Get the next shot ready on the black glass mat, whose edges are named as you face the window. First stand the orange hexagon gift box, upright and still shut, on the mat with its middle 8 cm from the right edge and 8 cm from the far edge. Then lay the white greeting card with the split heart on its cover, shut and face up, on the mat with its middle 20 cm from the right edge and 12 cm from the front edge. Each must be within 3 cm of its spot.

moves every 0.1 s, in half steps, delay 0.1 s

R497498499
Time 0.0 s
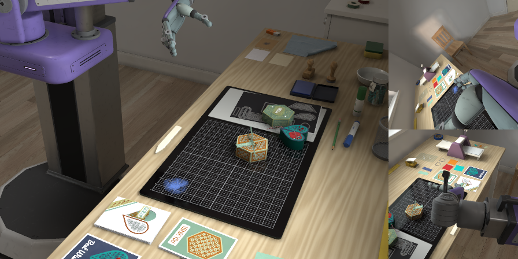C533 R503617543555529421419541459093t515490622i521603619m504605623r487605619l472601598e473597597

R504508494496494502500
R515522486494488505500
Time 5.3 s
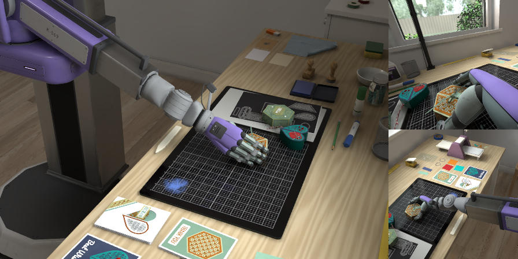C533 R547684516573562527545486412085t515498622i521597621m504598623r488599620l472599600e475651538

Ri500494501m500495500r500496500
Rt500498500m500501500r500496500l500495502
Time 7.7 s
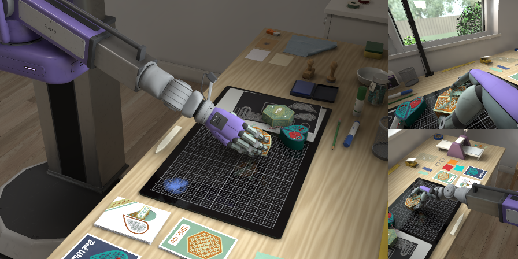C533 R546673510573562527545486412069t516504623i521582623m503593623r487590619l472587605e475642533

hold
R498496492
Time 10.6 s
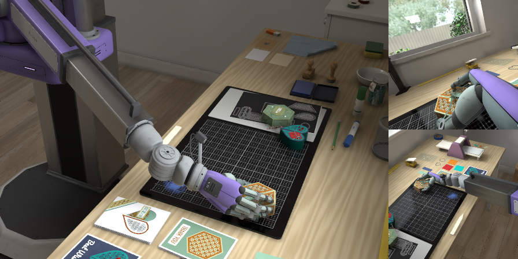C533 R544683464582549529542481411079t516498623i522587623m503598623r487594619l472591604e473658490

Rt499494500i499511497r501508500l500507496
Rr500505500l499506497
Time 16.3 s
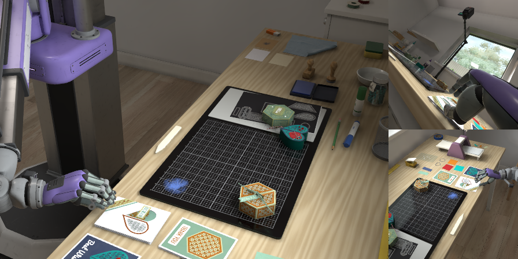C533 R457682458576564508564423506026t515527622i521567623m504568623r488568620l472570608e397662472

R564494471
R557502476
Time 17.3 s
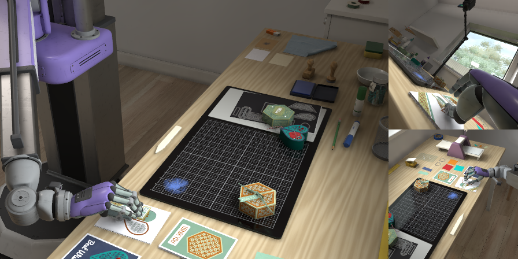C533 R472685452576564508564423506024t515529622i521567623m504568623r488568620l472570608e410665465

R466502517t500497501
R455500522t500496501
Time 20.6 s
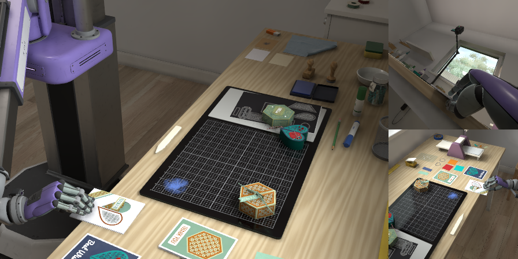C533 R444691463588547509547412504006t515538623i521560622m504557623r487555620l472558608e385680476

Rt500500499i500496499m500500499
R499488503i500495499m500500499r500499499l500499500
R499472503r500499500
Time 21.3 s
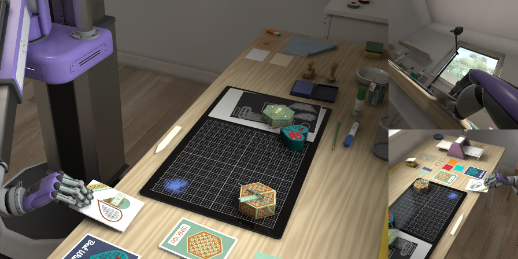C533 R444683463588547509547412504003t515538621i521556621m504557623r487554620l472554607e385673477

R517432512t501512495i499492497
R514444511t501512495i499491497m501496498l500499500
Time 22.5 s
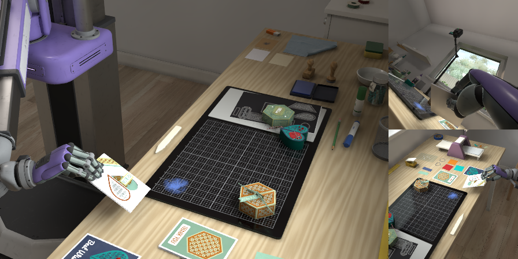C533 R452668468588547510547412505000t516541621i522555621m504555622r487554619l472553607e392659481

R589488563499490503500
R590488565501490502500
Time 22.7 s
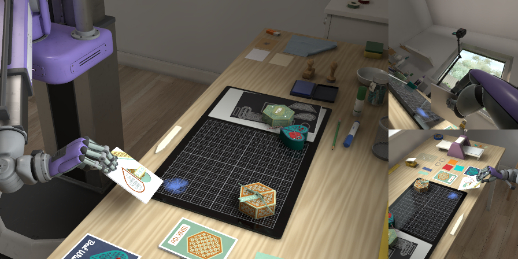C533 R461667474587548512548412507000t516541621i522555621m504555622r487554619l472553607e399658485

R592492564500490500500
R590494565498490501500
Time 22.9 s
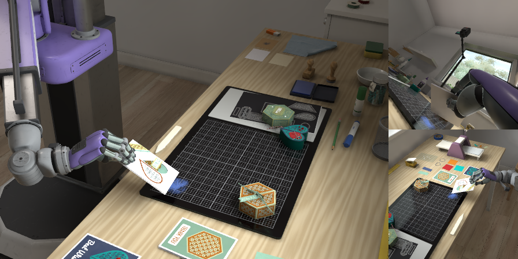C533 R470666481586549516548413509000t516541621i522555621m504555622r487554619l472553607e408656490

R590498565499490503500
R590502565499490503500
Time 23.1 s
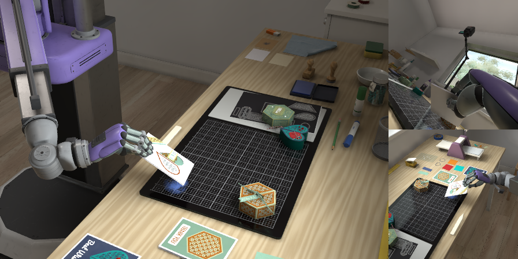C533 R480666488585549519548413511000t516541621i522555621m504555622r487554619l472553607e416656494

R590506565500490500500
R589510563500490500500
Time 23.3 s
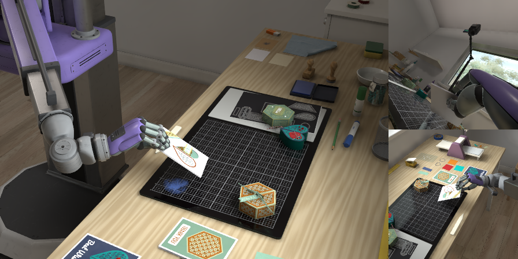C533 R489666495584550522549414513000t516541621i522555621m504555622r487554619l472553607e424655498

R578516555499490503500
R562524545499492503500t500512495
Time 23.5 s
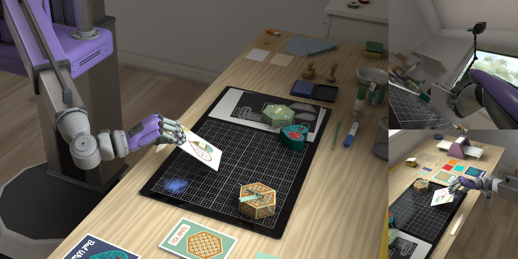C533 R499667502583550525548414515000t516541621i522555621m504555622r487554619l472553607e433656502

R536534529498496505500
R517542516498498505500
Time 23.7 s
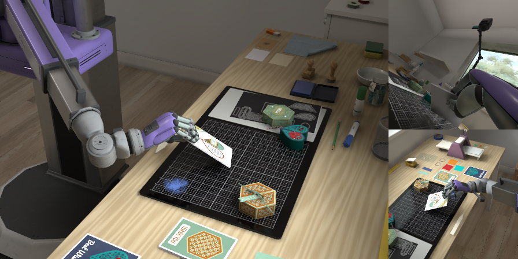C533 R506670507581552527549414517000t515541621i522555621m504555622r487554619l472553607e439658504

R503548505498498505500
R497548499498500505500
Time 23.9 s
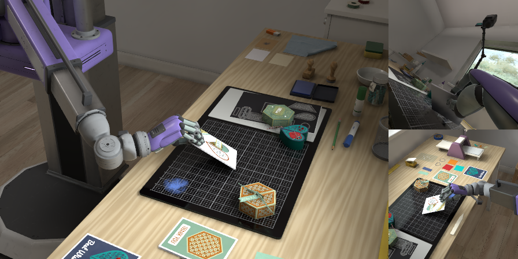C533 R508674508580554528551416517000t515541621i522555621m504555622r487554619l472553607e442661505

R495546498498500505500
R493538499498500505500
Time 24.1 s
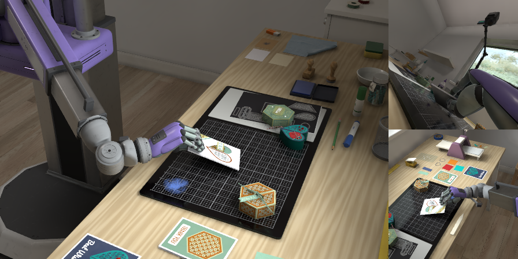C533 R508680508579555528552417518000t515540622i522554621m504555622r487554619l472553607e442665505

R496522500
Ri499494498
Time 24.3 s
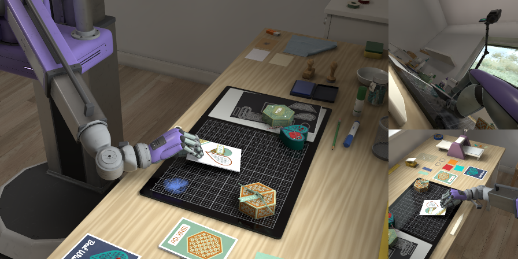C533 R507684508578556527553417518000t515539622i522554621m504555622r487553619l472553607e442668505

hold
hold
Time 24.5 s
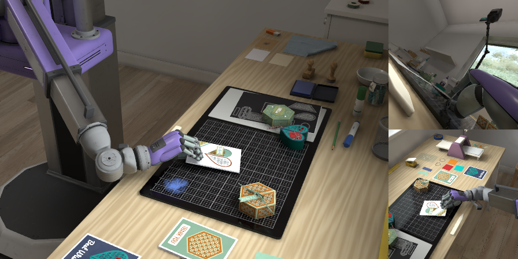C533 R507685508578557527554418518001t515539622i521554621m504555622r487553619l472553607e441668505

R501498502497500508500t500508497i500497499m500498499
R503494501495500513500t500499500i501500500m501500500r500501500
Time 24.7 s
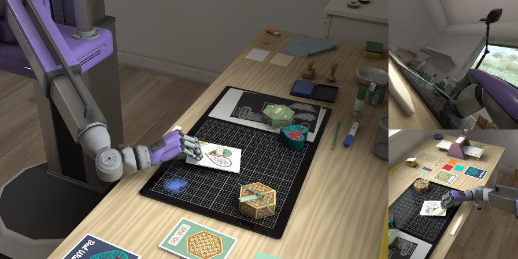C533 R507685508578557527554418518001t515539622i521554621m504555622r487553619l472553607e441668505

R505492502495500516500m500501500l500501500
R506492504494500519500i500501500r500501500
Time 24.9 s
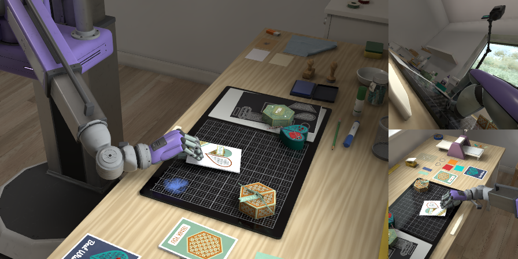C533 R507685508575560527557420520003t515537622i521555621m504555622r487554619l472553607e442666505

R507490505494500519500t500501499m500501499r500501500l500502500
R504492505493500517500t500500499i499501500r500502500l500502500
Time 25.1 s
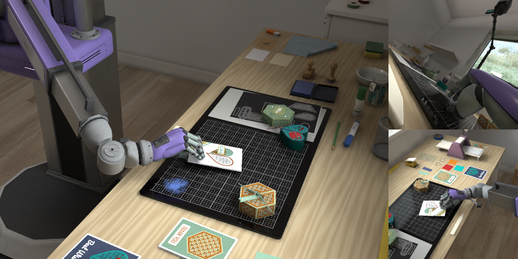C533 R508684508571565525562424521006t515536623i522556621m504557622r487555619l472554607e443663505

R487494502495498512500t500497499i500505501m500505500r500505500l500505501
R467494501498494505500t500493500i499511502m500510501r500508500l500508501
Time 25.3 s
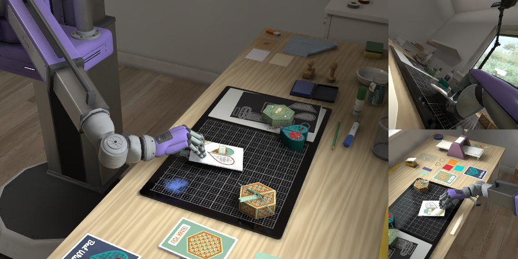C533 R509684509567570524566429523007t515535622i521556621m504557622r487555619l472555607e444659506

R458490501500492500500t500493500i499511502r500508500l500510500
R460482500t500497500i500504500m500503500
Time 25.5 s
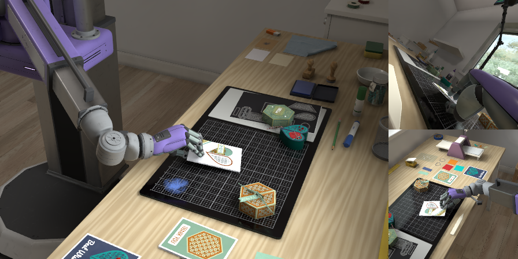C533 R506684509565572524568431525015t515532622i521562623m504562622r487560619l472559608e442657506

R474460493499496498500m500499500l500506500
R489436483501496497500i500499500m501500500r500502500l500504500
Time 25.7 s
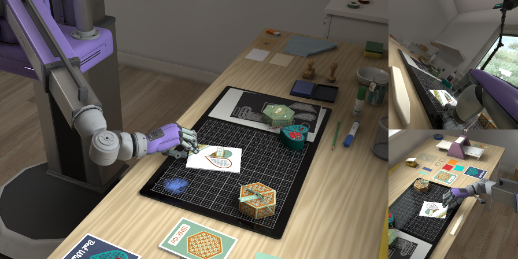C533 R501682509565572526567430526024t515528622i521567623m504566623r487564619l472565608e439656505

R499424471503498496500t500497500i500504500m500504500r500506500l501505500
R502424463504500494500t500493500i500507500m500508500r500509500l500508499
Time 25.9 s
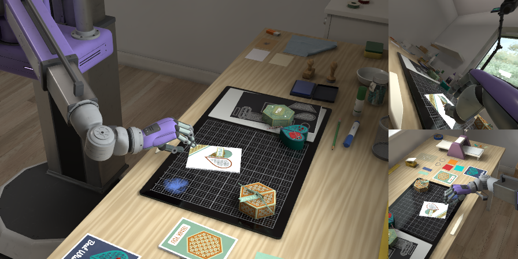C533 R500676507565571526566430527022t515529622i521566623m504565623r487565619l472568608e438651503

R501440466t500490500i500510500m500510500r500510500l500508499
R501456475502500495500t500489500i500511500m500511500r500510500l500508499
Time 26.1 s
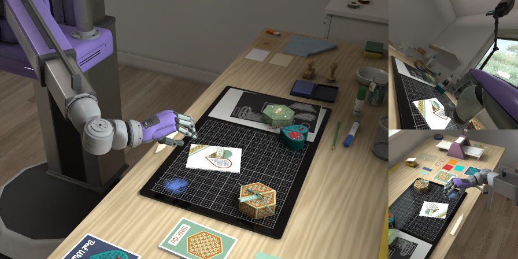C533 R501668504566570527565429526029t515526622i521570623m504570623r487570619l473572608e438646500

R501476488t500489500i500511500m500511500r500510500l500508498
Rt500491500i500508500m500508500r500509500l500508498
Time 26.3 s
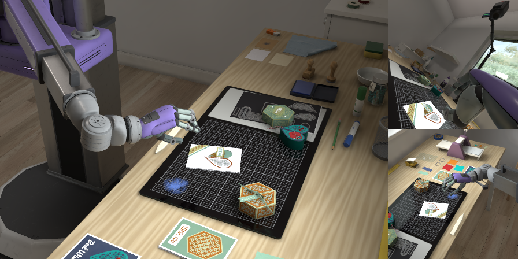C533 R501663501567569528564427526043t515519622i521577623m504577623r487577619l473577607e438642497

Ri500505500l500507498
Rm500502500
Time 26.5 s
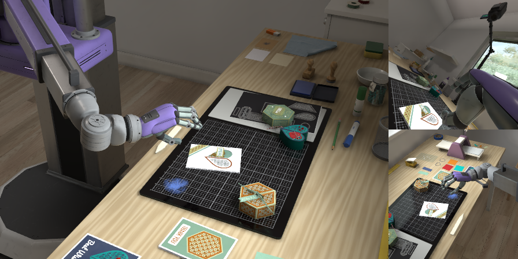C533 R501662500567568528563427526055t515513622i521583623m504583623r487583619l473582606e438642496

hold
hold
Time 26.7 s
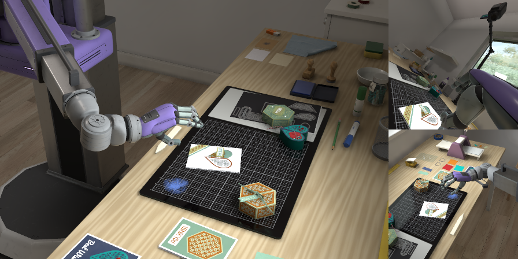C533 R501662500568568528563427526059t515511622i521585623m504585623r487586619l473586605e438642496

Rl500499500
hold
Rl500499501
Rl500499501
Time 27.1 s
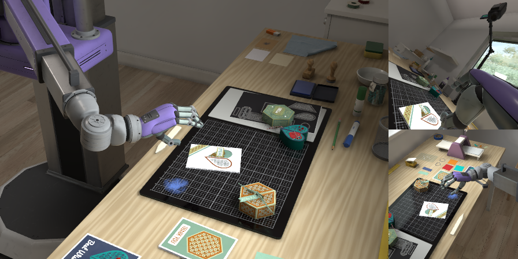C533 R501662500568568528563427526060t515510622i521585623m504585623r487586619l473586605e438642496

hold
Rl500501500
